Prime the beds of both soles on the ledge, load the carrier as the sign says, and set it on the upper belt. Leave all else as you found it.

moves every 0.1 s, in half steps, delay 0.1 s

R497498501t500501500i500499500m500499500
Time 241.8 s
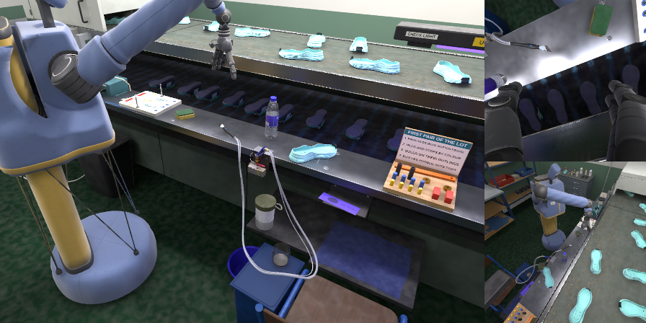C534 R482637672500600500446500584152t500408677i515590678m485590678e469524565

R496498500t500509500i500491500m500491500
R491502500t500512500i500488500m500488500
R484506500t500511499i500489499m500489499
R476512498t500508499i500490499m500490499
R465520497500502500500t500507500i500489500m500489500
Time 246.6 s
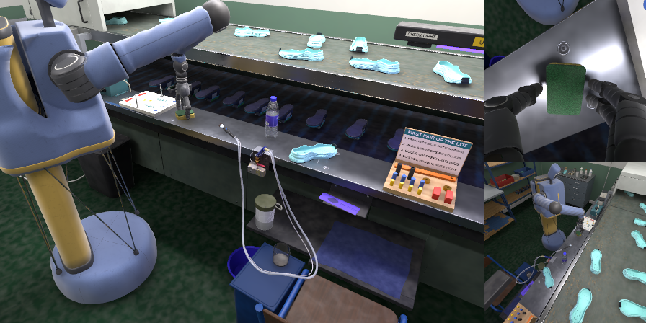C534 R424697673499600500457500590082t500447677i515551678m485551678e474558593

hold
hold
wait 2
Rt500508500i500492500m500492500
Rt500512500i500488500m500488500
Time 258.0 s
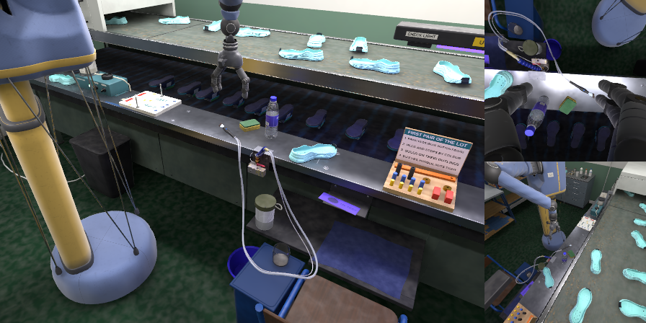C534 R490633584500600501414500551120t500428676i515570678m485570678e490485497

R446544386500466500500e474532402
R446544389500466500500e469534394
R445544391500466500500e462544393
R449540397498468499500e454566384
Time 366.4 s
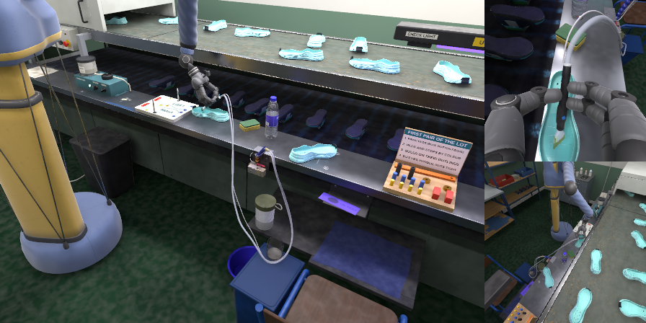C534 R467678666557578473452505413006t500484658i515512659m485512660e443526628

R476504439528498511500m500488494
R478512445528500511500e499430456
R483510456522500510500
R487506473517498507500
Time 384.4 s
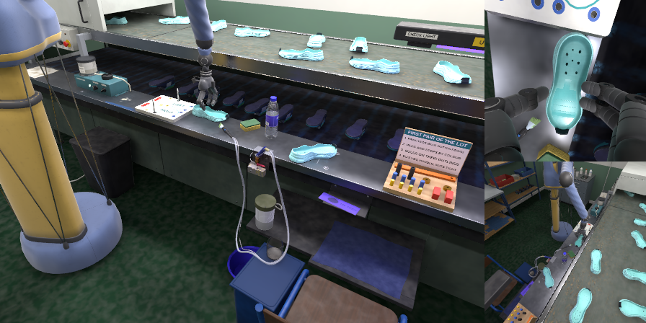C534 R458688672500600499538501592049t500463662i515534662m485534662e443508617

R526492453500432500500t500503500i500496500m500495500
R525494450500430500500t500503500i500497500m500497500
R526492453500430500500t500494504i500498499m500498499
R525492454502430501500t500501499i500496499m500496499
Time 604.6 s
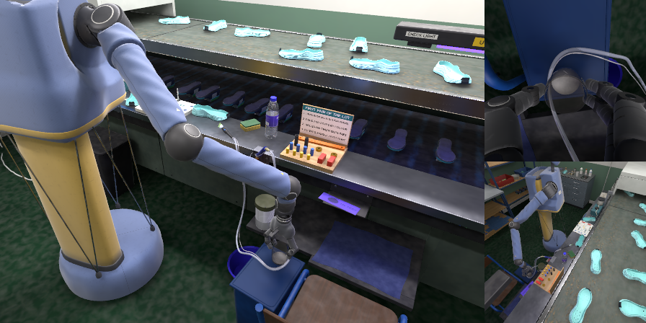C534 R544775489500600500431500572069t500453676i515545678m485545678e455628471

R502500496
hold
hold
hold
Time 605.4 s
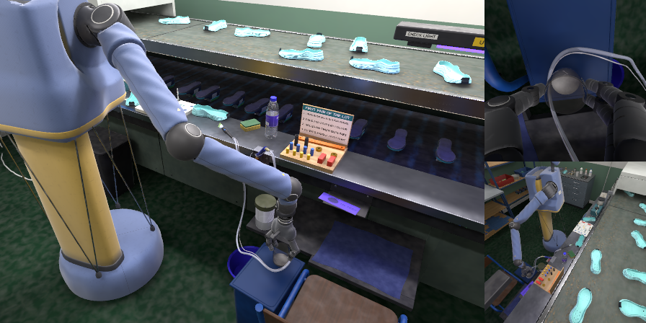C534 R545776488500600500431500572069t500453676i515545678m485545678e455628472

Rt500498500i500502500m500502500
Rt500497500i500503500m500503500
Rt500496499i500504500m500504500
Rt500493500i500508500m500508500
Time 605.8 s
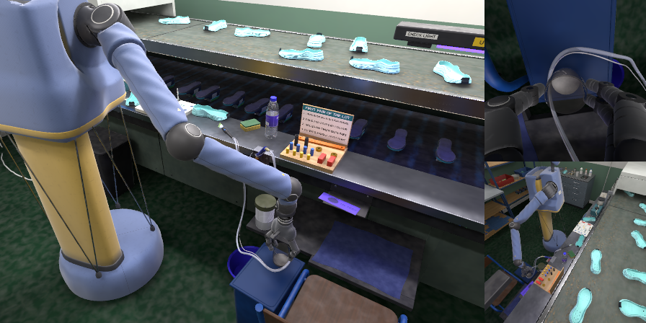C534 R545776488500600500431500572073t500451677i515547678m485547678e455628472

Rt500492500i500509500m500509500
hold
hold
Ri500501500
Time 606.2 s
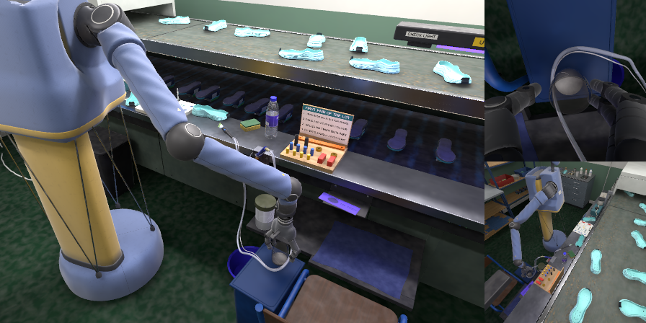C534 R545776488500600500431500572090t500443677i515555678m485555678e455628472

hold
hold
hold
hold
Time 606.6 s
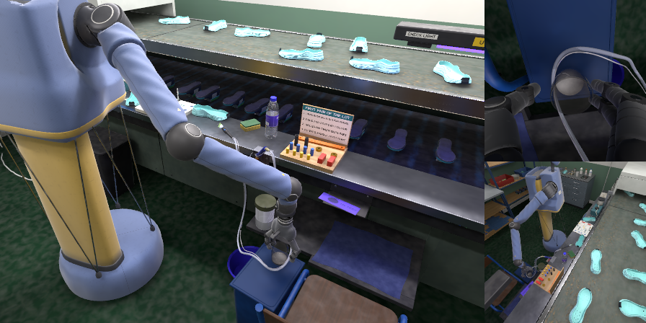C534 R545776488500600500431500572092t500442677i515556678m485557678e455628472

hold
hold
hold
hold
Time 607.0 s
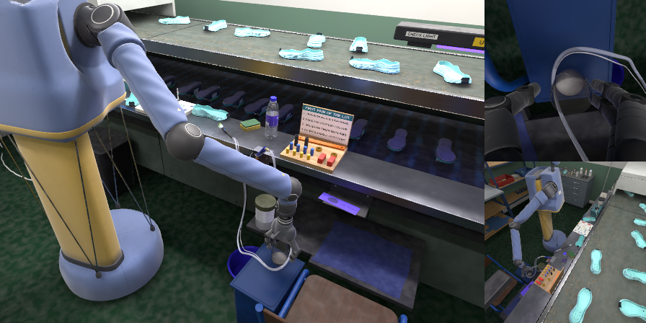C534 R545776488500600500431500572092t500442677i515556678m485557678e455628472

R500492500
R500482500e509492509
R499470502e508480511
R497458501e508468511
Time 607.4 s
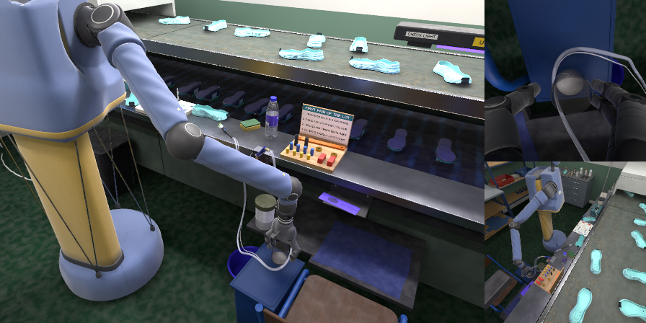C534 R545775488500600500431500572092t500442677i515556678m485557678e455627471

R497452501e509462509
R499446502e508460507
R499450502e509464509
R497454501e509464509
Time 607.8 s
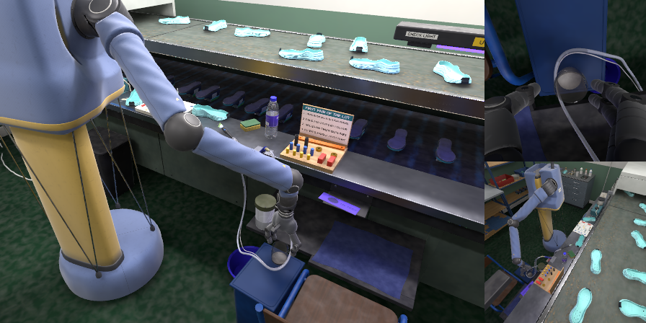C534 R545765488500600500431500572092t500442677i515556678m485557678e455618471

R497458501e509466512
R499456502e509466512
R499454502e508464511
R499452502e509462509
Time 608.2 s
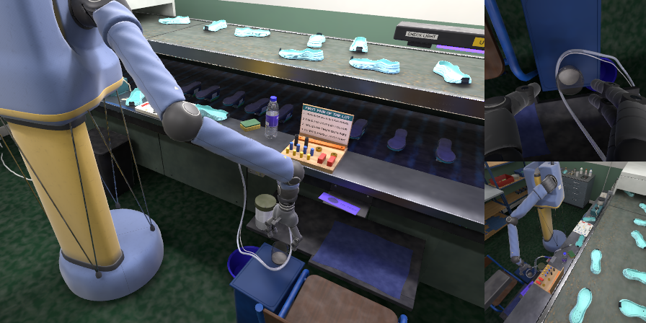C534 R545756488500600500431500572092t500442677i515556678m485557678e455609471

R497454501e509466512
R499454502e509466512
R499456502e509466512
R499456502e509466512
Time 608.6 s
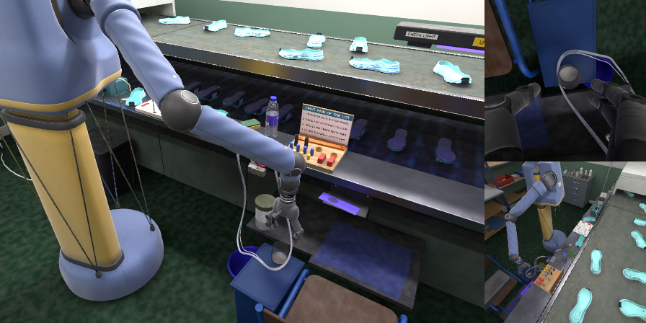C534 R545747487500600500431500572092t500442677i515556678m485557678e455600471

R499456502e509464512
R499456502e509464512
R497456501e509466512
R497454501e509464512
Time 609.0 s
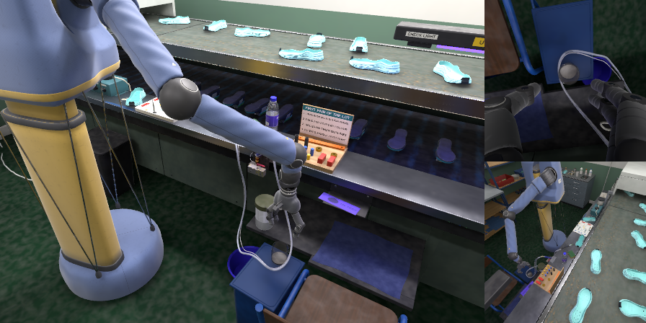C534 R545738487500600500431500572092t500442677i515556678m485557678e455591471

R498452504e509462512
R498454504e511462513
R499456502e510466515
R499464502e511470517
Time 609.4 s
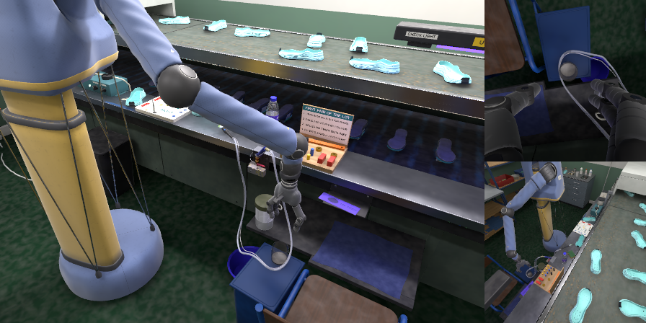C534 R545729488500600500431500572092t500442677i515556678m485557678e455582471

R499474502e511480517
R499484502
hold
hold
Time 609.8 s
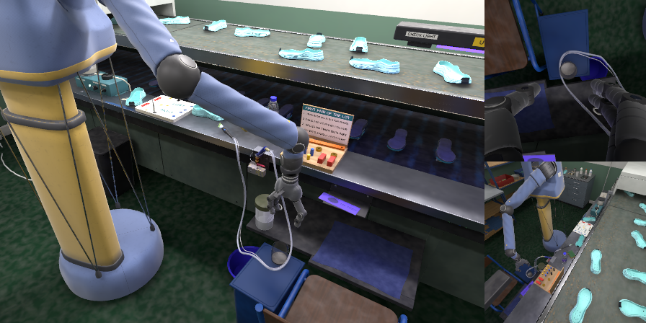C534 R545724487500600500431500572092t500442677i515556678m485557678e455576472

hold
hold
hold
R499494502500498500500
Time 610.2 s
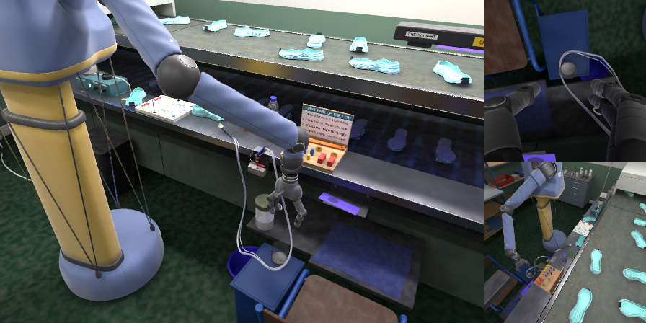C534 R545724487500600500431500572092t500442677i515556678m485557678e455576471

R503490499
R508486498499496497500
R512482495499496497500
R515478494499494497500
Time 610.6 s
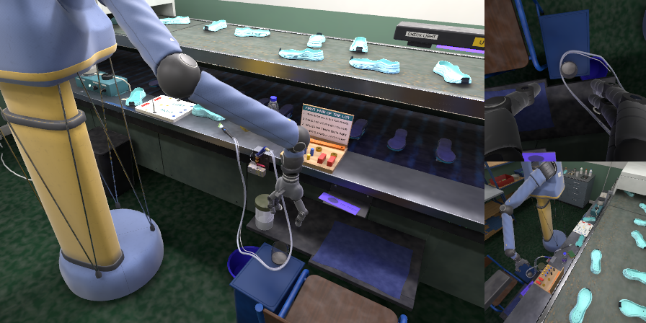C534 R546722487501600500430501571092t500442677i515556678m485557678e455575471

R517474493499492497500
R522470494500490496500
R524466493498490495500
R527462492498488495500
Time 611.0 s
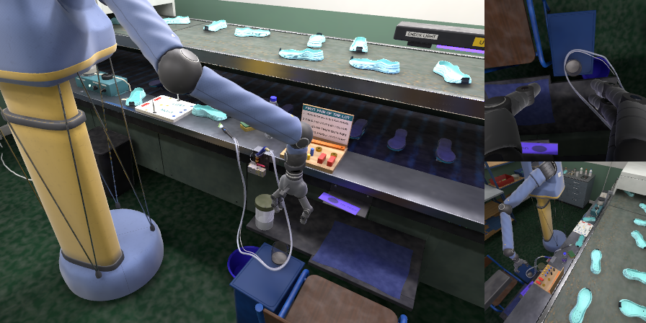C534 R550718485503600500426502567092t500442677i515556678m485557678e457571470

R529460493498486495500e527470505
R532456495498486495500e527466505
R535452498499484493500e525468504
R533452498499482493500e529466505
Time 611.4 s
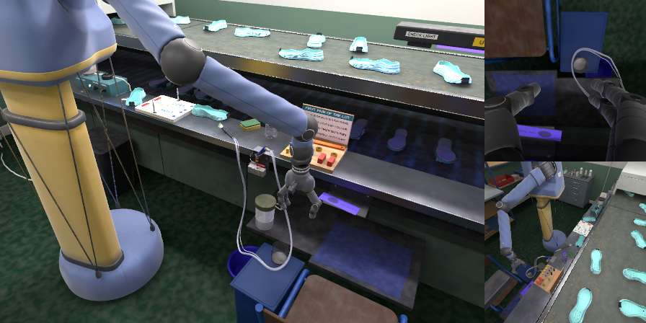C534 R557710483507600499420506560092t500442677i515556678m485557678e460564468

R537448499498482495500
R539446503498480495500
R538446505498478492500
R538444509498476492500
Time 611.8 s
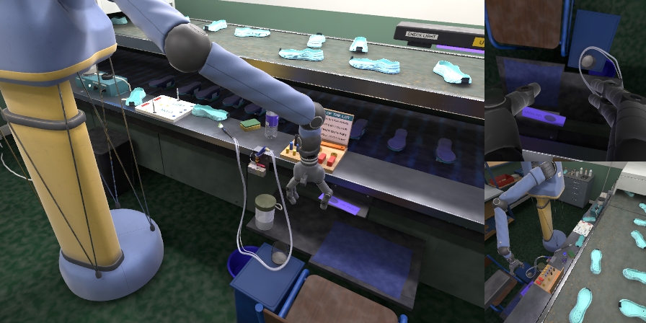C534 R565700482511599500413510548092t500442677i515556678m485557678e464554467

R540442515498476495500e533454515
R537444520498474495500e538452518
R537446524498472495500e537454520
R533448527498472495500e537458520
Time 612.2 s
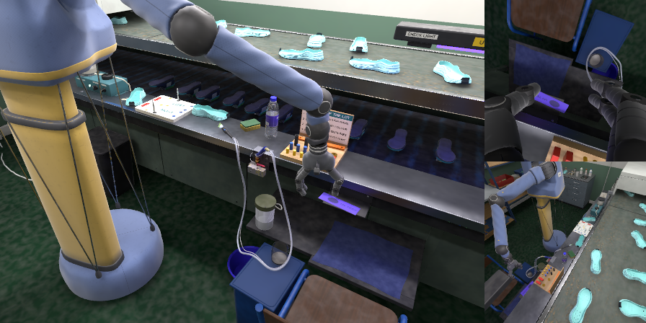C534 R574688485516599501406515531092t500442677i515556678m485557678e469543468

R534448534498470495500e539458524
R527452538497470496500e536458526
R526454544497468496500e538460530
R524458545497468496500e537460532
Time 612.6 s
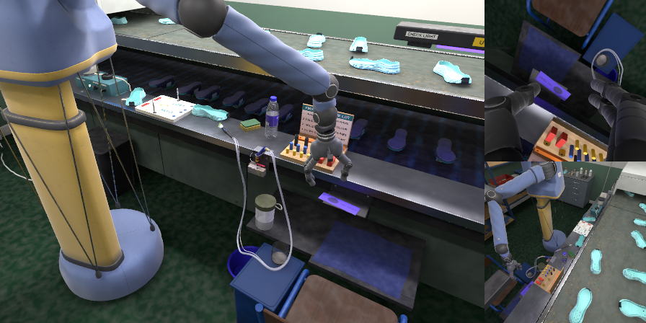C534 R582678491519598503402518510092t500442677i515556678m485557678e475532470

R520462547499468497500e538462534
R515466549498468499500e539466537
R511472551498468499500e542466541
R508476552497468501500
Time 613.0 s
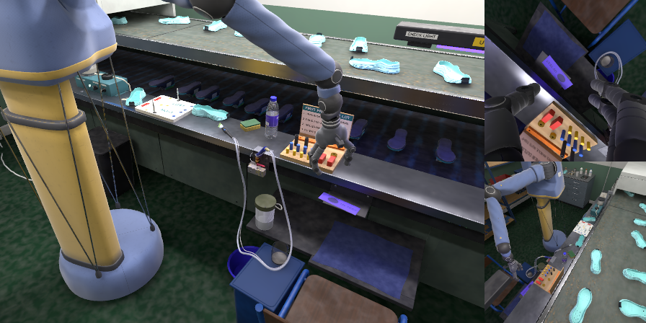C534 R587670501519598506403520486092t500442677i515556678m485557678e481522475

R505476546497470501500
R505480532496474500500e537476541
R504484522495476502500e536474547
R502488522495478502500e539478546
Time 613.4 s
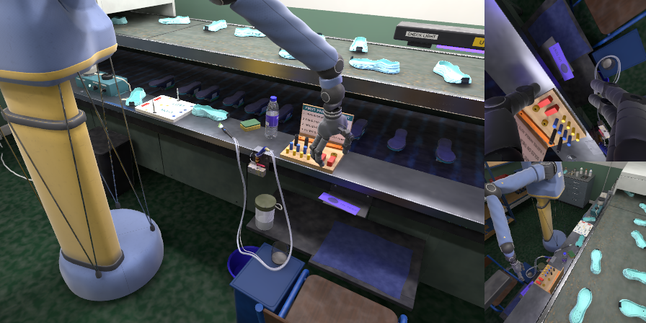C534 R589666510518598508408519465092t500442677i515556678m485557678e487515481

R502490522495480502500e535482544
R499494522495480502500e533488548
R497498523494478503500e534490546
R495498522494480503500e533490548
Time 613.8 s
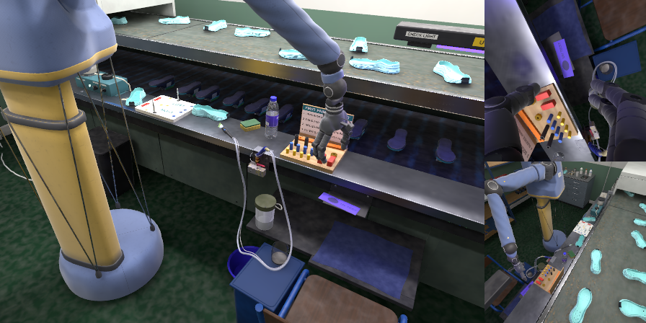C534 R590664514515599506415516450092t500442677i515556678m485557678e492509488

R492502523494480503500e532496547
R490506519495480504500e530500546
R487508520497482505500e531500548
R485508519497484505500e528502545
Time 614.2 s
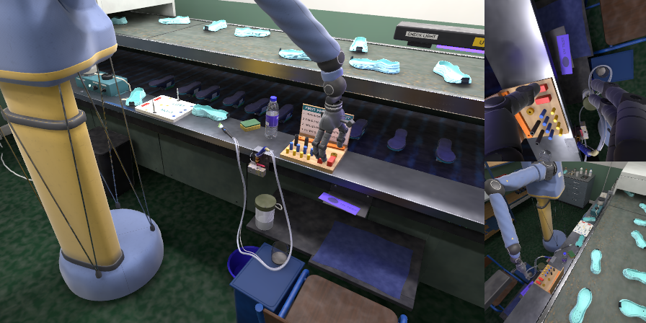C534 R589665518512599504423511437092t500442677i515556678m485557678e497506494

R486510517495484504500e526502544
R486510517496484503500e524506540
R482512516497484505500e525508543
R483510514497486505500e525510543
